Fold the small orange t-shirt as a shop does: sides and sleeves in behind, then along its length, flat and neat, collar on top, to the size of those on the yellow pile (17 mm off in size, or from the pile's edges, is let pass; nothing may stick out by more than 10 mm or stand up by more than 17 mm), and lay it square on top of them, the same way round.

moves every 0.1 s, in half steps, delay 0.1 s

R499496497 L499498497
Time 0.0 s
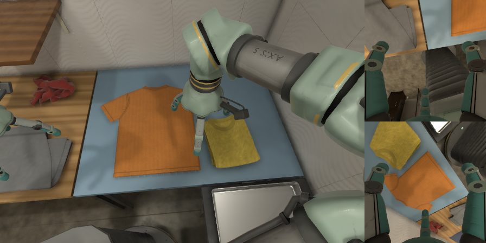C558 R515605312500600500409500459142t500418647i571541647m429541647e553533254 L402609297500600500591500541142t500582647i571459647m429459647e348557251

R499498496
R503498497499500502500
R509502497501500504500
R517506499499502508500
R524514497498502512500
R530520497497502516500
R534528498498500518500e547558496
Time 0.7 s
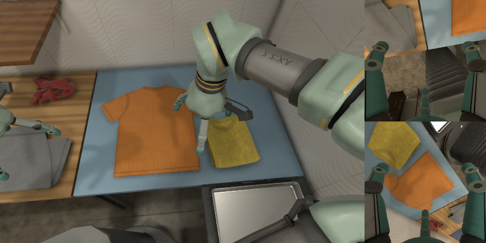C558 R517607312495600499409495459142t500418647i571541647m429541647e557537252 L402609297500600500591500541142t500582647i571459647m429459647e348557251

R536536499497498522500e553572498
R535548501496496526500e556584501
R532558500495494528500e555594505
R523570501494492532500e553606511
R510580503494488534500e546616519
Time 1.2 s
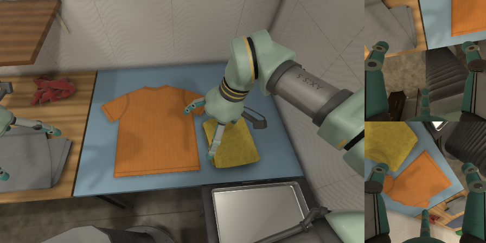C558 R524616312478597496412478458142t500418647i571541647m429541647e569554251 L402609297500600500591500541142t500582647i571459647m429459647e348557251

R494590505491482535500e538626531
R477596507493476536500e527632542
R457598511493472536500e514636555
R434600515495466536500e499638569
R413596516495460534500e482630582
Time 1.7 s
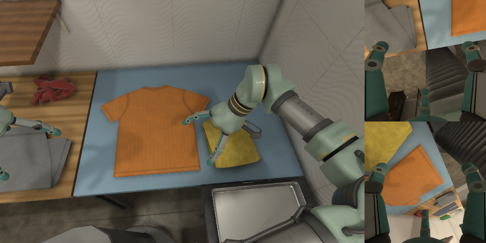C558 R521635314455588486428454448142t500418647i571541647m429541647e575580259 L402609297500600500591500541142t500582647i571459647m429459647e348557251

R393588519496452532500e463624595
R379578518499448529500e445610608
R366566518500444525500e426596613
R360554518506440521500e410572618
R354540523514434517500e394546624
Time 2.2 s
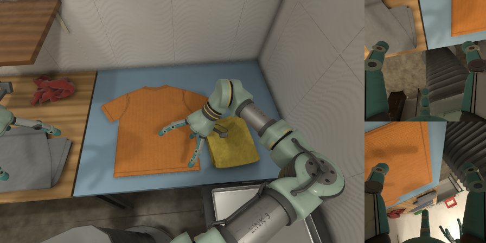C558 R498652318445576465461440430142t500418647i571541647m429541647e563602279 L402609297500600500591500541142t500582647i571459647m429459647e348557251

R356530530522430515500e382524622
R358520539531426514500e373502615
R366510546538424512500e367478607
R374500548544424508500e365460596
R387490552547422504500e362444584
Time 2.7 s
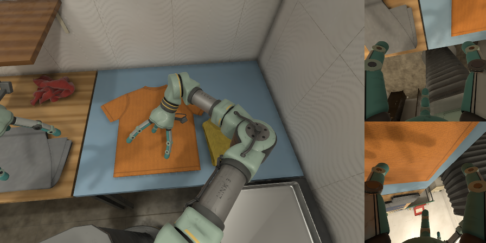C558 R469659325459578454509453412142t500418647i571541647m429541647e538602302 L401609297500600500591500541142t500582647i571459647m429459647e348557251

R400486558552420502500e367436569
R415484563554420500500e374436554
R426480567554420500500e385434539
R437476566551424499500e395434527
R447470563547428496500e404438520
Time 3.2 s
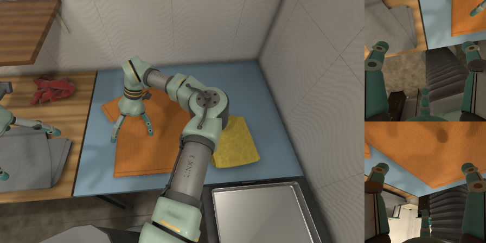C558 R450657338480593467559485421142t500418647i571541647m429541647e514588313 L402609297500600500591500541142t500582647i571459647m429459647e348557251

R456466559544434493500e414444513 L499498496
R462460555540442492500e422444507
R468460549535450490500e430450503
R474462542528458490500e439458500
R481466534522466490500e450470499
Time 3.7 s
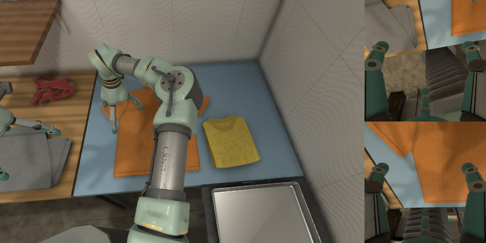C558 R442650351495599490588500452142t500418647i571541647m429541647e499577314 L402609297500600500591500541142t500582647i571459647m429459647e348557251

R486472525517474493500e461476498
R491480516512482495500
hold
R497494501
hold
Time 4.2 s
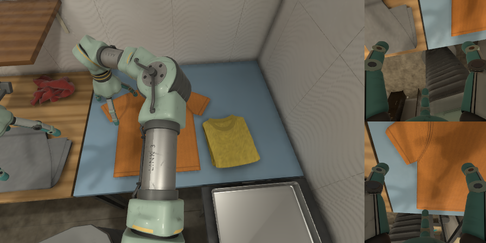C558 R440646356500600499594500466142t500418647i571541647m429541647e495573314 L402609297500600500591500541142t500582647i571459647m429459647e348557251

hold
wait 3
R498494493
hold
R498494493
hold
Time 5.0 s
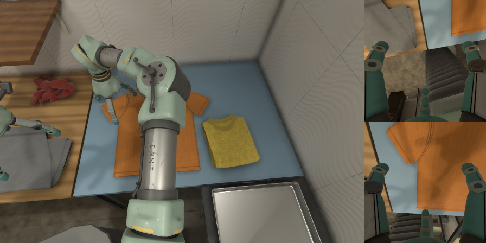C558 R440646356500600500594500466142t500418647i571541647m429541647e495573314 L402609297500600500591500541142t500582647i571459647m429459647e348557251

R499496496
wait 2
B501499497
B505493487
B512484471
B520473453
B525465439
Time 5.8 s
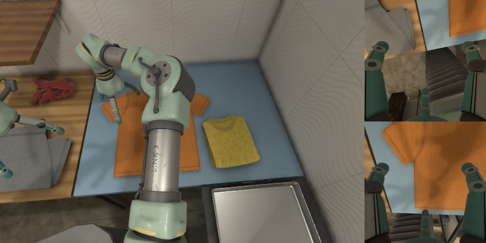C558 R449645359500600500592500462142t500418647i571541647m429541647e506573316 L408609302501600500593499537142t500582647i571459647m429459647e356557264

B529459430
B530457426
R501492492502498501500 B529458428
B525462434
B521469446
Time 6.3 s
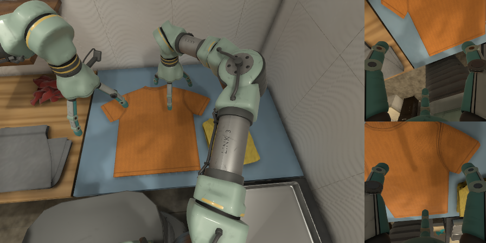C558 R503646375499600499581500441142t500418647i571541647m429541647e548572318 L450610330500600499599500514142t500582647i571459647m429459647e389557303

R494492492501500498500 B515479461
B508489480
hold
hold
hold
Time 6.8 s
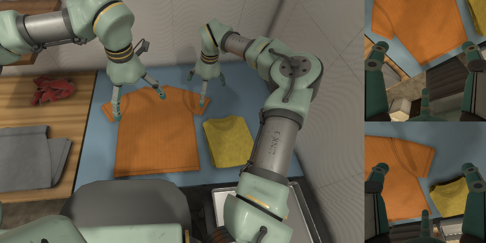C558 R524646376500600500575500434142t500418647i571541647m429541647e560572316 L467609336500600500600500504142t500582647i571459647m429459647e400557313

hold
hold
hold
hold
hold
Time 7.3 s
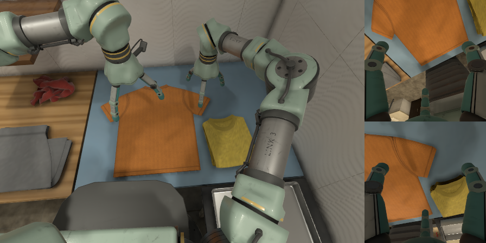C558 R525646376500600500575500434142t500418647i571541647m429541647e560572316 L467609336500600499600500505142t500582647i571459647m429459647e401557313

hold
hold
hold
hold
R498498499t500506500i495497500m505497500 L507504492t500494500i495503500m505503500
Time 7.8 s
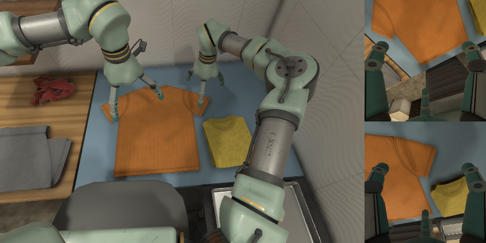C558 R524646376500600500575500434142t500418647i571541647m429541647e560572316 L467609336500600500600500505142t500582647i571459647m429459647e401557313

R499498502t500512500i490494500m510494500 L515508486t500488500i489506500m511506500
R499500504t500511500i490494500m510494500 L525514481t500488500i490506500m510506500
R501502504t500509499i491495499m509495499 L529516480t500491500i491505500m509505500
R501504504t500506500i491495500m509495500 L534520479t500494500i491506500m509506500
R501504504t500505500i490495500m510495500 L535522475t500495500i490506500m510506500
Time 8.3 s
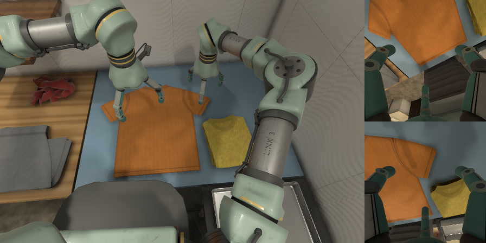C558 R524646377500600500575500434119t500432647i558533647m442533647e559573317 L471612333500600500600500505120t500568647i559466647m441466647e404559314

R500504506t500506500i490494500m510494500 L538524474500498500500t500495500i490505500m510505500
R500504506t500507500i490494500m510494500 L538526472t500494500i490505500m510505500
R500504506t500508500i490494500m510494500 L540526473t500493500i490506500m510506500
R500506506t500508500i490494500m510494500 L540528473t500492500i490506500m510506500
R500506506t500508500i490494500m510494500 L540530473t500491500i490506500m510506500
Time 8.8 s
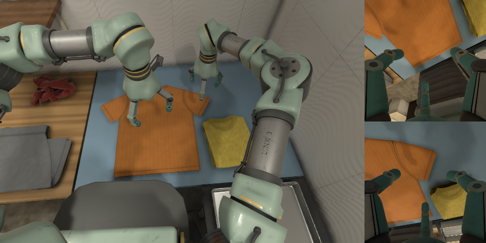C558 R525648379500600500575500434089t500442647i544525647m456525647e558574318 L479617329499600500600501505090t500559647i544475647m456475647e411562316

R499508508t500508500i490494500m510494500 L540534473t500491500i490506500m510506500
R499508508t500509500i489494500m511494500 L540534473501498498500t500491500i489506500m511506500
R499510508t500511500i489494500m511494500 L540536473t500490500i489506500m511506500
R500510506t500512500i495497500m505497500 L540536473t500488500i495503500m505503500
R501512504t500512500i495497500m505497500 L539538475t500488500i495503500m505503500
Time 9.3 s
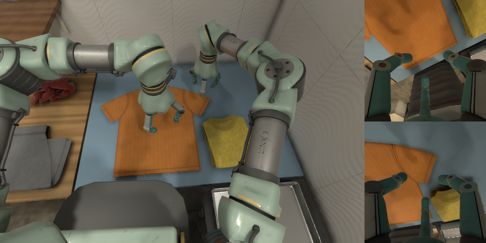C558 R525650381500600500575500434057t500456647i528517647m472517647e556576319 L488625324500600500600500506058t500544647i529483647m471483647e419567318

R503512505t500512500 L539540475t500487500
R501512504t500503499i493496498m507496498 L538542474t500496499i493504498m507504498
R500514506t500511496i483490493m517490493 L535542475500498500500t500488496i483510493m517510493
R498514506t500503499i497498499m503498499 L533542477t500497500i501500500m499500500
R499516504t500510498i493496497m507496497 L532542479i505497502m495497502
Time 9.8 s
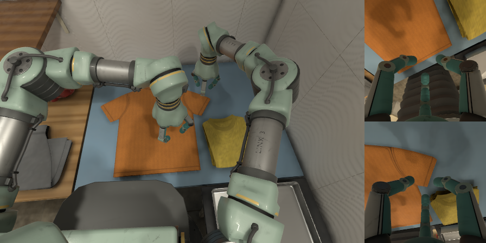C558 R526653383500600500575500434029t500471645i517510644m483510644e554579320 L497634319500600500600500507029t500528645i517490644m483490644e427574319

R499516504t500498502i510505503m490505503 L530544478i509495503m491495503
R501516504 L529544480
R501518504i508505503m492505503 L528546479
R499518502 L525546481501498498500e529546501
R499518502 L523546482
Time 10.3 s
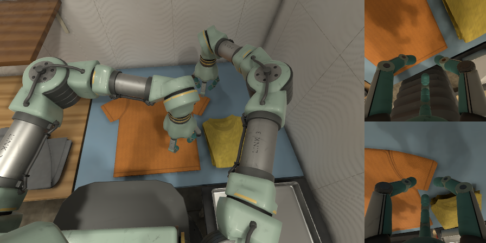C558 R526657384500600500575500434041t500471646i524514646m476514646e553582321 L503643315500600500600500507042t500529647i525486646m475486646e434580319

R499518502 L521544486
R499518502 L519544485
R500518500 L517544486
R498518499 L514544488500498500500
R498518499 L512542489
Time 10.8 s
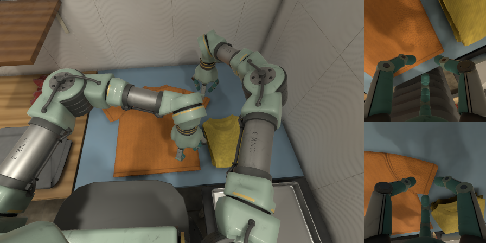C558 R526662385500600500575500434042t500471646i525515647m475515647e552585322 L508653312500600500600500508042t500529647i525485646m475485646e438588319

R498518499 L512542489
R499518497 L509540490
R499518497 L509540492
R499516497 L507536492
R499516497 L506534494
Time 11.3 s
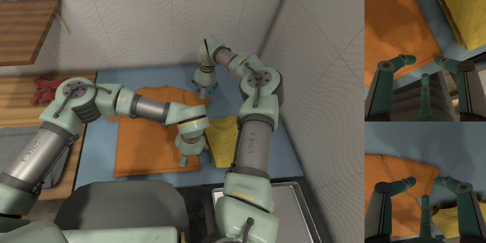C558 R526666386500600500575500434042t500471646i525515647m475515647e551588322 L510662311500600500600500509042t500529647i525485646m475485646e441594318

R499514497 L502532492
R497514497 L502530494502498501500
R497512497 L501528496
R497510497 L501524496
R499506497
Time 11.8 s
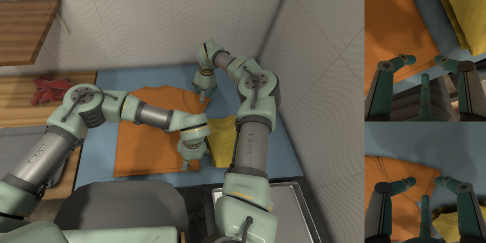C558 R526670386500600500575500434042t500471646i525515647m475515647e551590322 L511669310500600500600500510042t500529647i525485646m475485646e443599317

L499506497
L499500497
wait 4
L497496497
L497494495
hold
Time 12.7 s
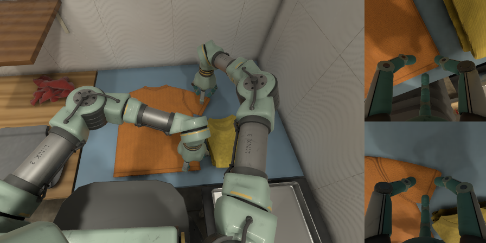C558 R526671386500600500575500434042t500471646i525515647m475515647e550591322 L511671310500600500600500510042t500529647i525485646m475485646e443599317

hold
hold
R499500496 L498502499
R499504496 L498506499
R499510496 L497510501
R499512497 L497512501
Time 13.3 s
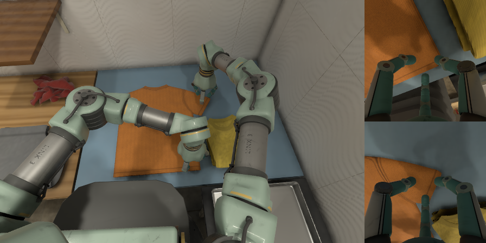C558 R526671386500600500575500434042t500471646i525515647m475515647e550592322 L511671310500600500600500510042t500529647i525485646m475485646e443600317

R499514497 L497514501
R501514498 L497516501
R501514498 L498516499
R501514498 L498516499
R499512497 L498512499
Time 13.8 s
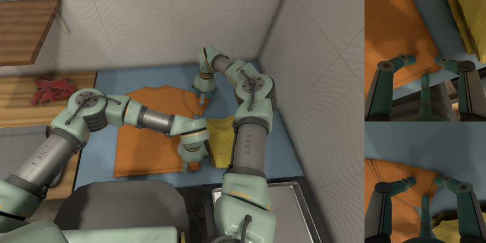C558 R527675386500600500575500434042t500471646i525515647m475515647e550594323 L511675311500600500600500510042t500529647i525485646m475485646e443602317

R499510496 L498510499
L498506499
hold
hold
hold
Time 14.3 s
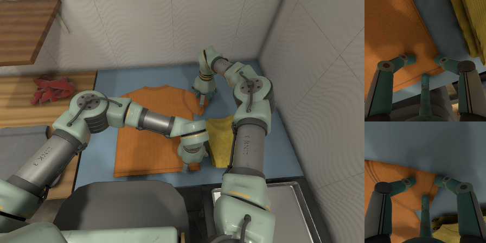C558 R527677386500600500575500434042t500471646i525515646m475514646e549595323 L511677311500600500600500510042t500529647i525486646m475486646e443603317

hold
Rt500502499i497498499m503498499 Lt500497499i497501499m503501499
R497500497t500508498i490494497m510494497 Lt500492497i492505497m508505497
Rt500512496i484491493m516491493 L496498499t500489496i487508495m513507495
Rt500512496i485491493m515491493 Lt500490496i488507495m512507495
Rt500507498i492495497m508495497 Lt500495499i494504498m506504498
Rt500501501i500500502m500500502 Lt500509503i509494504m491495504
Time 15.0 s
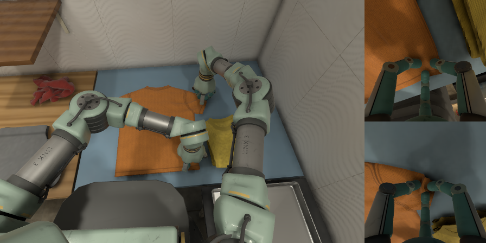C558 R527677386500600500575500434009t500484642i509505640m491505640e549595323 L511677311500600500600500510015t500517643i513493641m487493641e443603317

Rt500498502i504502503m496502503 Lt500508504i510494505m490495505
Rt500496502i505503503m495503503 Li508495504m492495504
R497496495t500494502i508505503m492505503
Rt500493503i509506504m491506504 Lt500501501
Rt500494502i508505503m492505503
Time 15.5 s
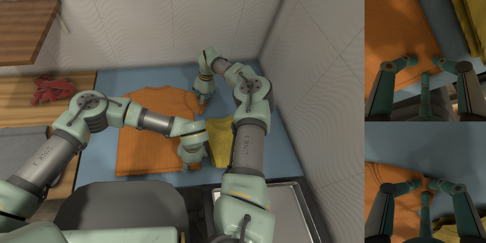C558 R527677386500600500575500434025t500478645i517510645m483510645e549595323 L511677311500600500600500510033t500525646i521488646m479488646e443603317

Rt500495502
Rt500496501i504502501m496502501 Lt500501500i501499501m498499501
Rt500500501i501500501m499500501 L498500499t500498500i498501500m501501500
Rt500502499i498498499m502498499 L496500499t500494498i494504498m506503498
R497500497t500506498i493496497m507496497 Lt500491497i490506496m510506496
Rt500509497i490494496m510494496
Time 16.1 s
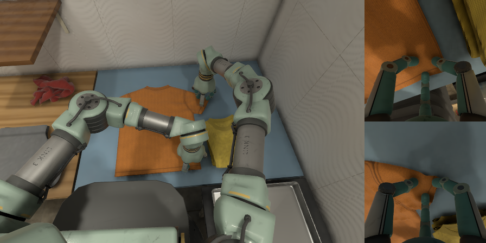C558 R527677386500600500575500434028t500477646i519511645m481511645e549595323 L511677311500600500600500510023t500520645i517490645m483490645e442603317

Rt500506498i493496497m507496497 Lt500497499i496502499m504502499
Rt500502500i497498500m503498500 Lt500500501i501499501m499499501
Rt500501500i498499500m502499500 Lt500501502
Rt500500501i500500501m500500501 Lt500503502i504498502m497498502
Rt500504499i496498499m504498499 L496496499t500502501i501499502m498499502
R497498497i497498499m503498499 Lt500498499i496502499m503502499
Rt500507497i492495496m508496496 L496498501t500493497i490506496m509505496
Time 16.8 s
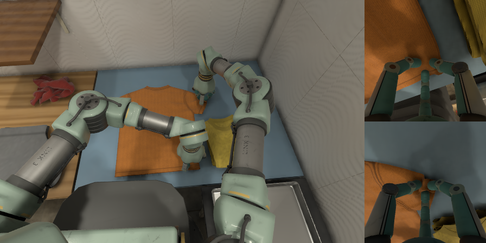C558 R526677386500600500575500434011t500485644i511506643m489506643e549595323 L511677311500600500600500510020t500518646i515491645m485491645e442603317

Rt500506498m507496497 Lt500490496i488507494m513507494
R497496495t500503499i496498498m504498498 Lt500493497m509505496
R497496495t500505498i492496496m507496496 Lt500493497i491505495m509505495
R497496495m507496496 L497498497t500507504i509494506m491495506
Rt500505499i493496497m507497497 Li511493507m489493507
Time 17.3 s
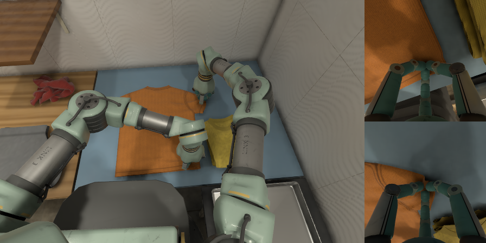C558 R526677386500600500575500434004t500489643i508504642m492504642e549595323 L510677311500600500600500510000t500509642i506497641m494497641e442603317

Rt500506497i491495495m509495495 Lt500505504i509495506m492495506
R497496497t500510495i486492491m514493492 L496498499t500499500i498501499m502501499
R497498497t500510495i487493492m513493492 Lt500494498i491505496m508505496
Rt500509496i488493493m512494493 Lt500494497i491506495m509505495
Rt500508497i489494494m510494494 Lt500497499i495503498m504503498
